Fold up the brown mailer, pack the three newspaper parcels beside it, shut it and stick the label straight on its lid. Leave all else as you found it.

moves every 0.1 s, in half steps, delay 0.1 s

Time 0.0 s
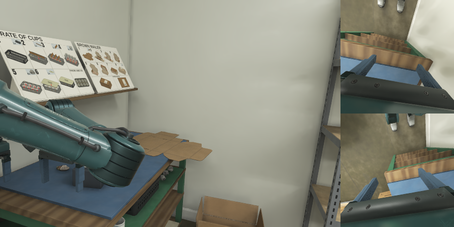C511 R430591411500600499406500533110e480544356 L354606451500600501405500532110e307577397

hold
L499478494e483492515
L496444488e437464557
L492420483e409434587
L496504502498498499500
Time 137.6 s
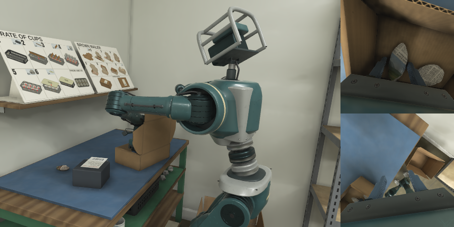C511 R521592627500600500591500541060e595525627 L469625547500600500556500583057e455539480

Re500498500 L500450500e499466494
L500402500e495440485
L499380502e497432482
L494390498500500500503
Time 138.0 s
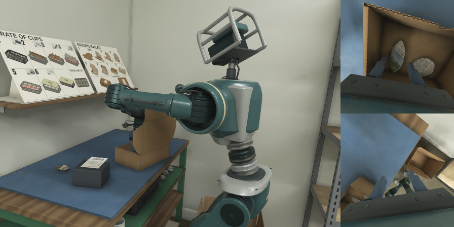C511 R521592627500600500591500541060e595525627 L469608547500600500556500583057e454529478

L458430492503498507500
L415474484506494513505
L388506479506490516500
L377512477510490518503
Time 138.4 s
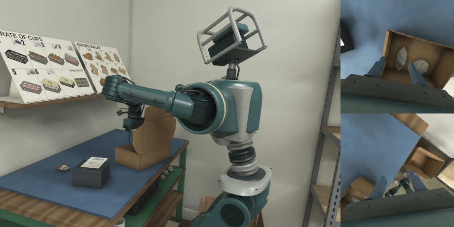C511 R520592627500600500591500541060e595525627 L454600545492600504553501585064e453525471

L379514478510492518500
L380514473510492518503
L384512462508492517500
L391510447508492514500
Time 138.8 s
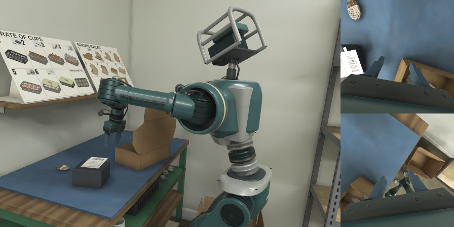C511 R521592627500600500591500541060e595525627 L432602540481598509548501588070e452527464

L395508441508492514500e497506448
L397508439508494514505e498508454
L398508440508494514500e499512461
L398510437508494514500e500514462
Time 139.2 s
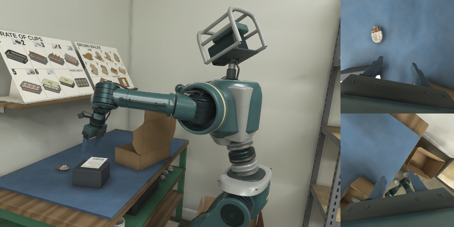C511 R521592627500600500591500541060e595525627 L410604527471595513543501590075e451529454

L398508437508494514500
L402508442506494513500
L437504465505496508500
L480502487502498504503
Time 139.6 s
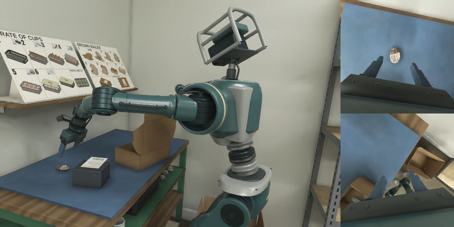C511 R520592627500600500591500541060e595525627 L389606515462591516539500592075e451532448

hold
hold
L499500502
hold
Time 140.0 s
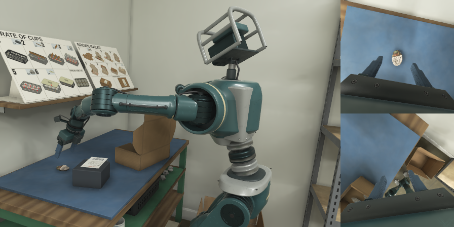C511 R520592627500600500591500541060e595525627 L388606514461590517539500592078e451533447

hold
hold
L500532504
L497564508
L493572507
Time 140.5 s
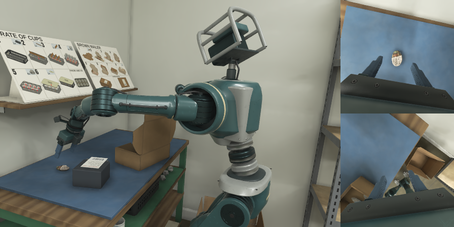C511 R521592627500600500591500541060e595525627 L388608515461590517539500592078e451534448

L489560507
L484550506
L483542508
L490526505
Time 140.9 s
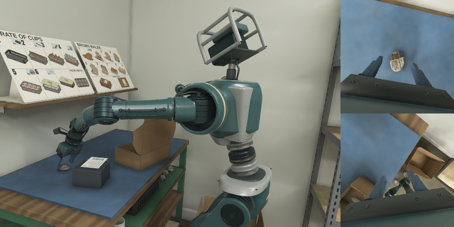C511 R521592627500600500591500541060e595525627 L386622516461591516539500592078e451542454

hold
hold
L500498500500500500497
hold
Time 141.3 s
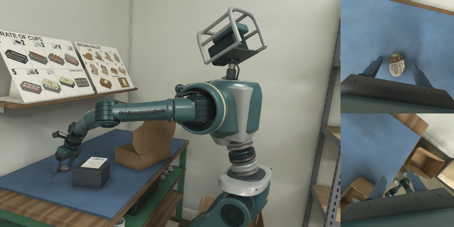C511 R520592627500600500591500541060e595525627 L384625517461591517539500592078e451545456

hold
hold
hold
L500500500500500500497
hold
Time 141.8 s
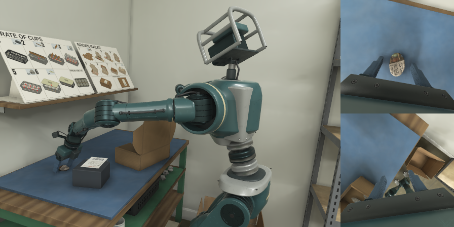C511 R521592627500600500591500541060e595525627 L384625517461591517539500592072e451545456

L500500500500500500497
hold
L500500500500500500497
hold
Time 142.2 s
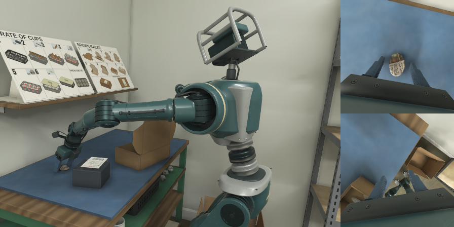C511 R521592627500600500591500541060e595525627 L384625517461591517539500592066e451545456

L500500500500500500497
hold
L500500500500500500497
hold
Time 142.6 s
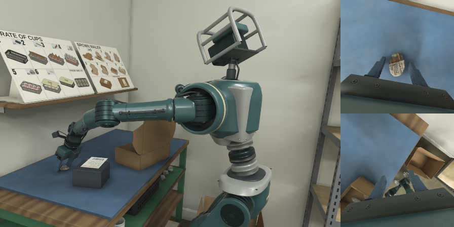C511 R521592627500600500591500541060e595525627 L384625517461591517539500592060e451545456

L500500500500500500497
hold
L500500500500500500497
hold
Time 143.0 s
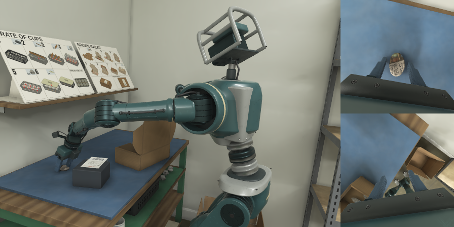C511 R521592627500600500591500541060e595525627 L384625517461591517539500592054e451545456

L500500500500500500497
hold
L500500500500500500497
hold
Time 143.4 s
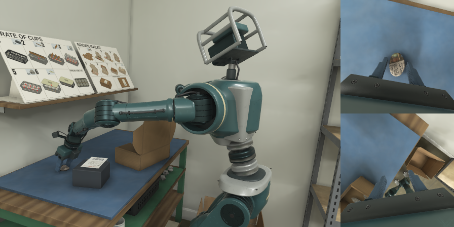C511 R521592627500600500591500541060e595525627 L384625517461591517539500592048e451545456

L500500500500500500497
hold
L500500500500500500497
hold
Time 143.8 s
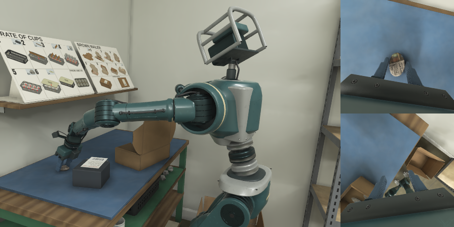C511 R521592627500600500591500541060e595525627 L384625517461591517539500592042e451545456

L500500500500500500497
hold
L500500500500500500497
hold
L500500500500500500497
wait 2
L502466511
L511432524
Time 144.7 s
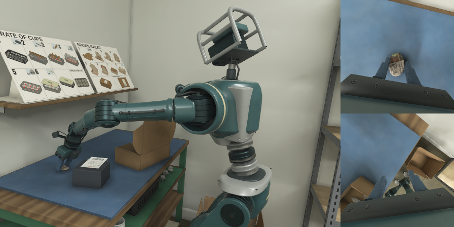C511 R520592627500600500591500541060e595525627 L385623518461591517539500592041e451543456

L536428537498502499500e497450498
L565448546496504495500
L584464551495506492500
L593468555497506493500
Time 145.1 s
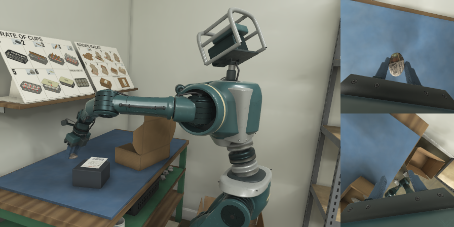C511 R521592627500600500591500541060e595526627 L394611526463592516541501591041e451536456

L595472556497506493500
L597472557495506492500
L598478558496508491500
L597482557496508491500e505478541
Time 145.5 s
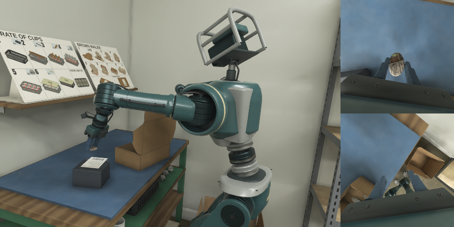C511 R520592627500600500591500541060e595526627 L414605537468594515545501589041e451530460

L598488555495506492500
L597490557495506492500
L600492559495508492500
L598490558497508493500
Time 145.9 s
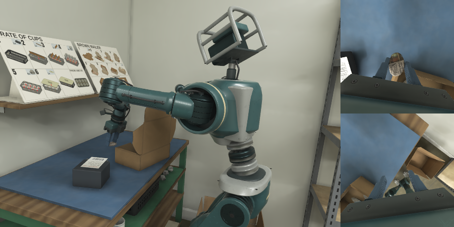C511 R521592627500600500591500541060e595525627 L435602549474596514549501587041e452527469

L601490557497508493500
L599490556496506491500
L599492556495506492500
L592492553497506493500e529494563
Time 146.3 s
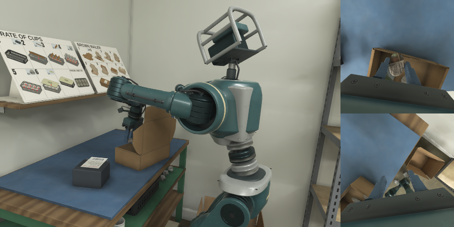C511 R520592627500600500591500541060e595525627 L459600563481597512554501584041e457526485

L560494536
L520496513
hold
hold
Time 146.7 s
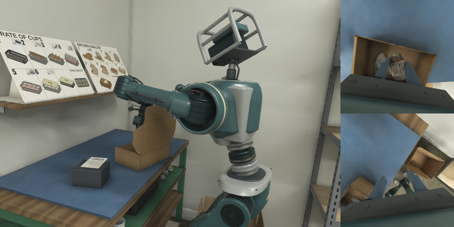C511 R520592627500600500591500541060e595525627 L467599567482598512556500583041e460525490

L500532500
L499566502500502500500
L499582502
L501576503
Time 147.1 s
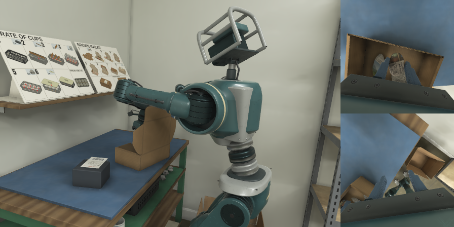C511 R520592627500600500591500541060e595525627 L467608567483598512556500583041e460529491

L500560500
L500546500
L500538500
L502536501500500500512
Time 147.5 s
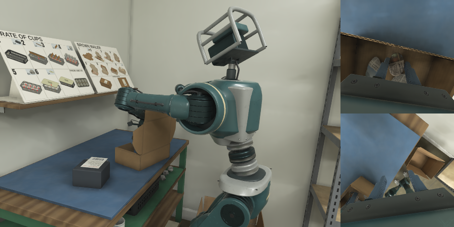C511 R520592627500600500591500541060e595525627 L467620568483598512556500583041e461537494

L500522500
L498508499
hold
hold
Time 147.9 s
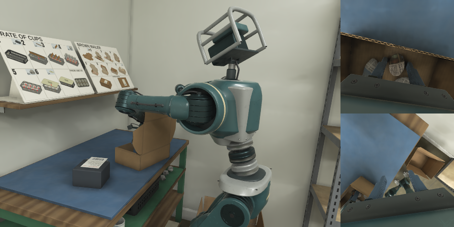C511 R521592627500600500591500541060e595525627 L467624568483598512556500583053e462540494

hold
L498454503
L494408506
L490384508
R500498496500502500497 L488392500498496499500e496438483
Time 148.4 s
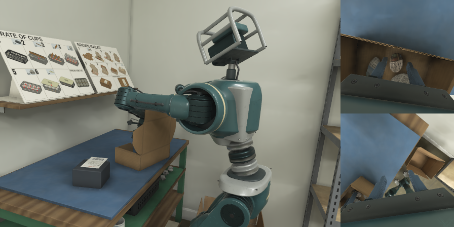C511 R520592627500600500591500541060e595525627 L466615568482598512556500583053e461534493

R497484479500514500500 L478412467499478497500e487442461
R494468461500528500500 L470434429502458494497e476450433
R492458450500534500500 L465448406502448494500e473462416
R493456448503536499497 L462450403500446493500
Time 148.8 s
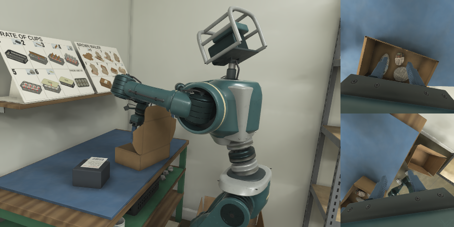C511 R520589623500600500595500532057e594523626 L462596562483598510543499590050e458523485

R494458449501536498500 L465450406500446493500
R494460449500536500500 L463450405501444491500
R493458448500536500500 L463448405501444491500
R494458446500536500496 L463448405500444493497
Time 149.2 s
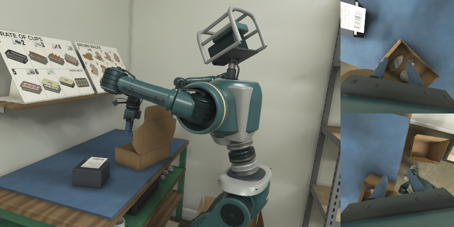C511 R518580612500600501600500506054e592519626 L454585541485599505504496600050e454517465

R494460449500536500500 L465450406500446493497
R494462449500536500500 L475452413500444493500
R493474441501540498500 L519458436500436493500e514476445
R490486434501546498495 L569466463499430490500e514470474
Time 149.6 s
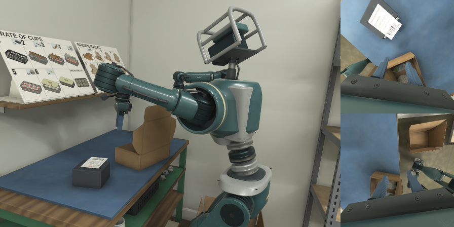C511 R517571601500600502598500479050e588514624 L447574522490599501463496593047e454513446

R490492430500550500500 L598468480499426490500
R492494434500548500500 L598472484499428490500
R496498457500530500500 L563484490500454493500
L523496498
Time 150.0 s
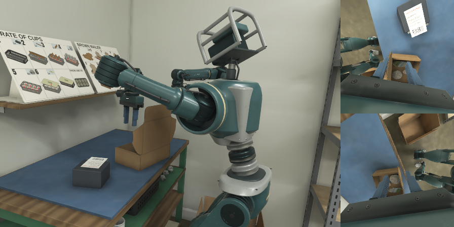C511 R515568586502600502585500447045e580509622 L464567515497600498422499562047e457507442

L503500502
hold
R500504500500500500492 L500506500500500500491
R497530501500496500500e494506501 L503530499500498500500
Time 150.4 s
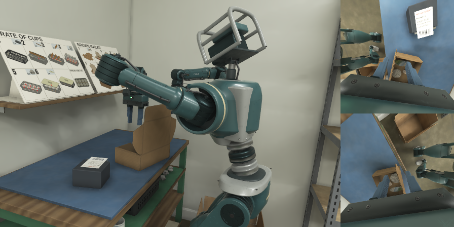C511 R515568585502600502583500444045e579508621 L467566515499600498417500556047e457507442

R497556501500490500492e491516504 L505556496500494500492
R496570502500486500493e489526507 L505568496500492500492
R496566502500488500500e489528507 L505566496500492500500
R499540502500494500500e492518505 L504540498
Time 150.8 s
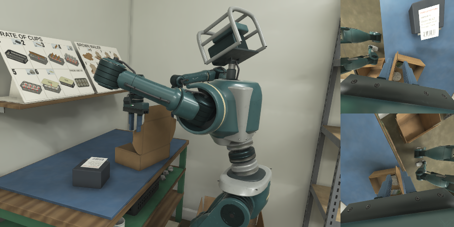C511 R514580585502600502586500450030e576513622 L468578514499600498415500553030e455512443

R500514500e499506502 L501516498
hold
R500500500500500500492 L500500500500500500492
hold
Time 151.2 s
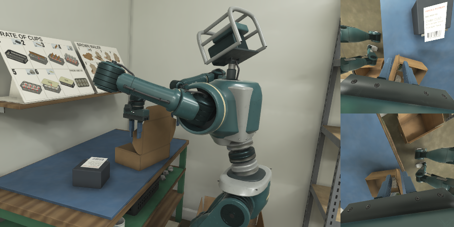C511 R514583585502600502587500451026e576514622 L468582514499600498414500552026e455512443

R500500500500500500492 L500498500500500500492
hold
R500500500500500500494 L500500500500500500494
hold
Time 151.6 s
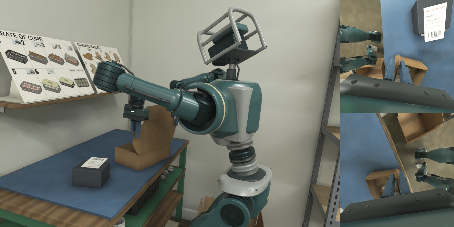C511 R514583585502600502587500451014e576514622 L468581514499600498414500552014e455512443

R500500500500500500497 L500500500500500500497
hold
hold
hold
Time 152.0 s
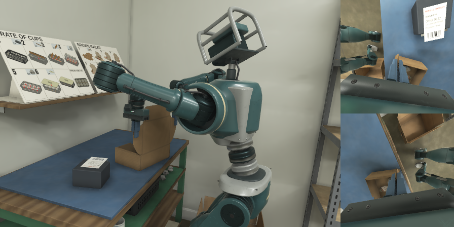C511 R514583585502600502587499451002e576514622 L468581514499600498414500552002e455512443

R500500500500500500497
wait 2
R492500505500484500500 L489500510500528500500
R484500506500466500500 L479500518500558500500
R477500507502452501500 L477500525500570500500
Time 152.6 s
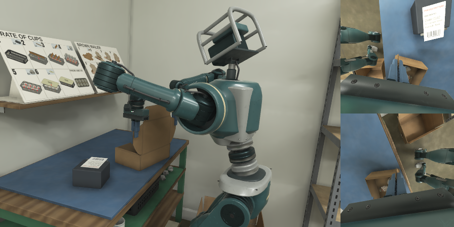C511 R513583586502600502591499458002e575514622 L466581515498600498422500563002e455513444

R472500506501442503500 L480500528500572500500e496502521
R467500503501434503500 L485500531500572500500e496500526
R465500499502430501500 L487500532500572500500e496504526
R464500496500428500500 L490502534501572498500e495510530
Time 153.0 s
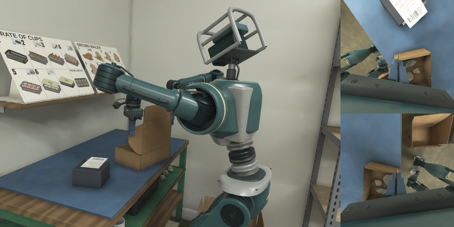C511 R508583587501600502600499494002e572515622 L463581520498600499457500591002e454514447

R464500494497428498500 L494502536500570496500e496508533
R462504493493430496500 L495504537498570492500
R460506491490432494500 L494508539497570486500
R459510490484432488500 L493512541494568480500
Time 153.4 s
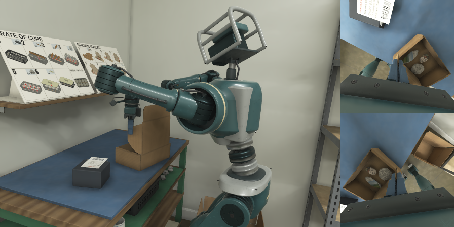C511 R500584586503600499587498550002e563518620 L461582528501600498515502599002e453517457

R459514493479436484500 L493516541493564474500
R460522496472444480500 L491524537491556466500
R462528500469454473500 L487530535487546461500
R465534506468472468500 L480536528482528458500
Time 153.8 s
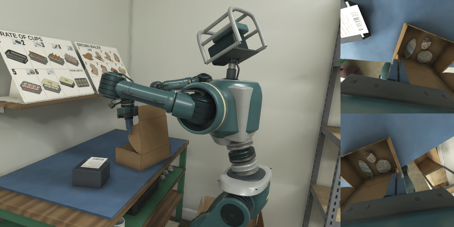C511 R493587584517598488560499580002e553523616 L459585536516598489552501585002e453522467

R471536512470486465500 L476538523479514458500
R479534518479502466500 L478538512474498467500
R487532520488514466500 L479534503470486476500
R493526519495518471500 L482528498472482485500
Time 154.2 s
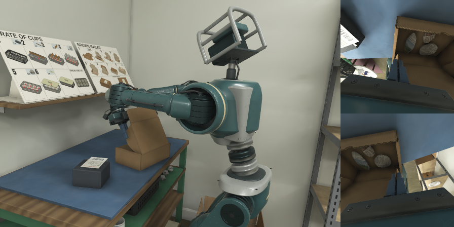C511 R487594586543586471551504586002e537534605 L455592540543586471561496579002e457534486

R495514511499512483500 L489516498484488492500
hold
hold
L498500499
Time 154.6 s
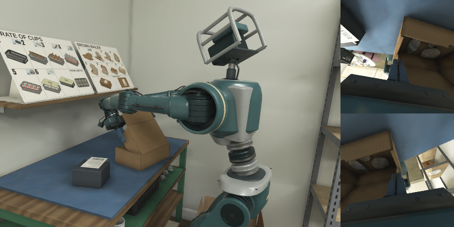C511 R486598588552578465558498582002e530540596 L453596540552578465554502584002e462540496

hold
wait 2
R497498501
hold
hold
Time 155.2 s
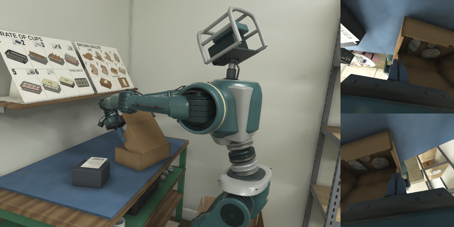C511 R486598588552578466558497581002e530540596 L453596540551578465553502584002e462540496

R499500502500502500514
hold
hold
hold
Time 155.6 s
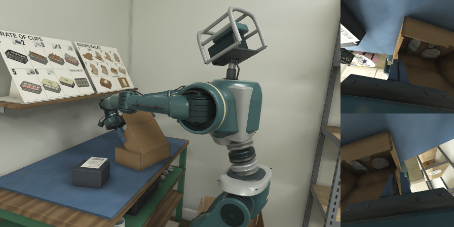C511 R486598589552578465559497581016e530540596 L453596540551579465554502584002e462540495

R500500500499500502505
R480500513507500511500
R455500533517500525504
R463498547525498532500
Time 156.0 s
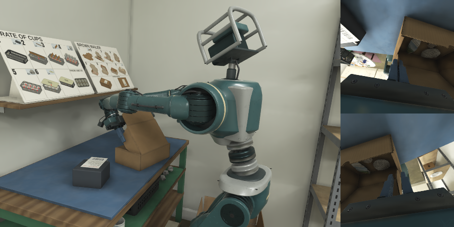C511 R483598591547582468559498581024e530540596 L453596540551579465554502584002e462540495

R492494557527498536500
R521486563527500536504
R543482567526500538500
R542480553513494544503e619460581
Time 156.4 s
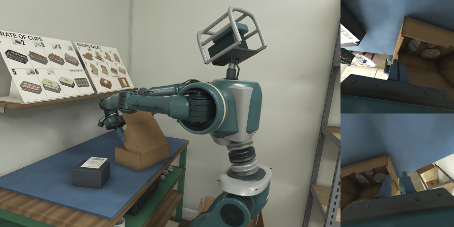C511 R482596603524596486559497581029e540531608 L453596540551579465554502584002e462540495

R525478528490486553500e621482567
R508472505475478562500
R499470494466474564500
R497466493463472566505
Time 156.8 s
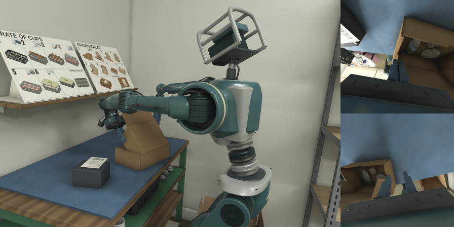C511 R487590608481595475541531586032e572529625 L453596540551579465554502584002e462540495

R498464496462472568500
R498462492463472569500
R495462485464474567500
R492460479465474566505
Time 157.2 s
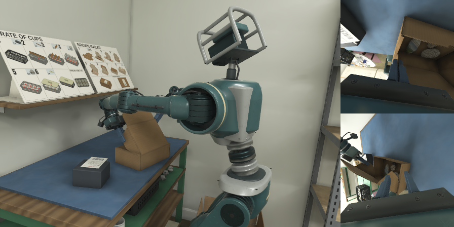C511 R486582606448566446501564577037e589541627 L453596540551579465554502584002e462540495

R489458472464472567500
R488456466463470569500
R489456465463472566500
R486462463469478556497
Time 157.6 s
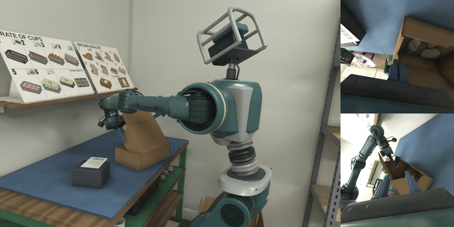C511 R484574601439526425459571558042e591551626 L453596540551579465554502584002e462540495

R478476453480484539500
R469486445489490521492
R461494438e465512492
R467500451
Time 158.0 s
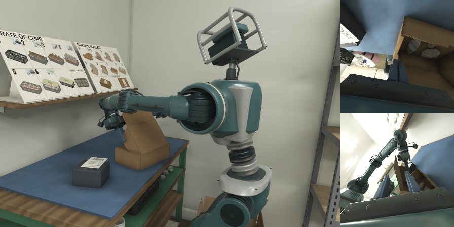C511 R479569591444500417437564543040e584562623 L453596540551579465554502584002e462540495

R483500475500500500492
hold
R500500500500500500492
hold
